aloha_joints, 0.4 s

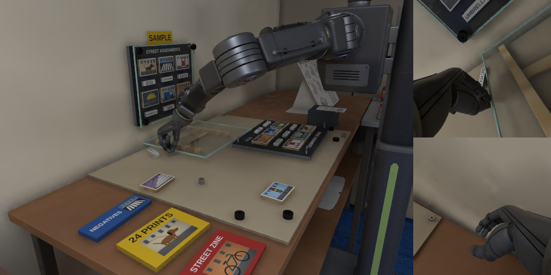R joints 107 66 -111 112 60 -64 66, 544 -299 203, 0 0 -100, 98 -18 0, 24, tips 13 21 104, 20 57 105, 6 58 105, -8 34 55, -18 33 50. L joints 76 68 -103 105 37 -50 77, 521 349 38, 0 0 -100, -97 -24 0, 0, tips 13 -34 104, 20 -42 105, 5 -41 105, -9 -35 51, -18 -34 46. Torso joints 723. Base. Camera -80 1068 394, 51 -80 -32, -85 -53 -2
[1.320, 1.195, -1.806, 1.838, 0.643, -0.868, 1.339, 0.00, 0.013, -0.034, 0.104, 0.020, -0.042, 0.105, 0.005, -0.041, 0.105, -0.009, -0.035, 0.051, -0.018, -0.034, 0.046, 1.859, 1.147, -1.929, 1.960, 1.051, -1.109, 1.154, 0.29, 0.013, 0.021, 0.104, 0.020, 0.057, 0.105, 0.006, 0.058, 0.105, -0.008, 0.034, 0.055, -0.018, 0.033, 0.050, 0.723, 0.000, 0.000, 0.000]

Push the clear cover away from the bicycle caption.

[1.331, 1.150, -1.819, 1.876, 0.614, -0.927, 1.406, 0.00, 0.013, -0.038, 0.103, 0.019, -0.039, 0.104, 0.005, -0.039, 0.104, -0.009, -0.035, 0.051, -0.018, -0.034, 0.046, 1.858, 1.148, -1.930, 1.960, 1.050, -1.108, 1.155, 0.30, 0.013, 0.021, 0.104, 0.020, 0.056, 0.105, 0.006, 0.058, 0.105, -0.008, 0.034, 0.055, -0.018, 0.033, 0.050, 0.723, 0.000, 0.000, 0.000]
